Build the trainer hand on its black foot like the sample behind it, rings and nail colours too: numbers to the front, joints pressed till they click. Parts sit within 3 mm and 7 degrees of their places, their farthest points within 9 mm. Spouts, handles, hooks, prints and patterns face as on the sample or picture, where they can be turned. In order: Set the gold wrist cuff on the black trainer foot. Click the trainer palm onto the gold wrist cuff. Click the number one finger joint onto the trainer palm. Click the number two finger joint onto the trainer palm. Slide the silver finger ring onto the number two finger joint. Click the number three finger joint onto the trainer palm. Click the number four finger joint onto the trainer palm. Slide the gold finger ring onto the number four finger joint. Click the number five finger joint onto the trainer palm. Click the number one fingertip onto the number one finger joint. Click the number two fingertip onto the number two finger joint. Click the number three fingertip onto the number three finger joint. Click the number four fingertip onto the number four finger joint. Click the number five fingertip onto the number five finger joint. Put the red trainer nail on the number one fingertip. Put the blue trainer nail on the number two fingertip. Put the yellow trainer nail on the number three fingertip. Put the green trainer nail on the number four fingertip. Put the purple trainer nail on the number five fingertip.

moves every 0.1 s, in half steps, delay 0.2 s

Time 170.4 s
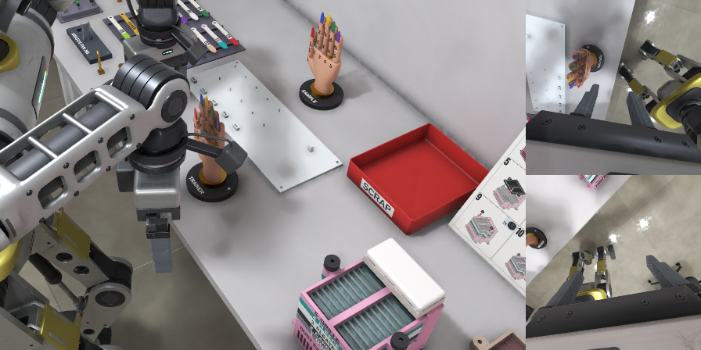C547 R477656368500600500510500400110e430610315 L467677457500600500416500445050e455618528

hold
hold
hold
hold
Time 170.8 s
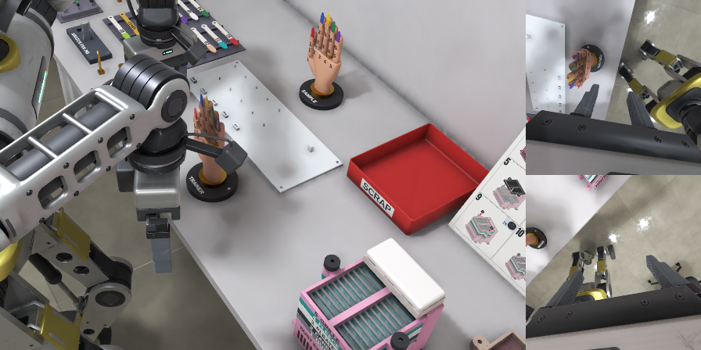C547 R477656368500600500510500400110e430610315 L467677457500600500416500445050e455618528

done
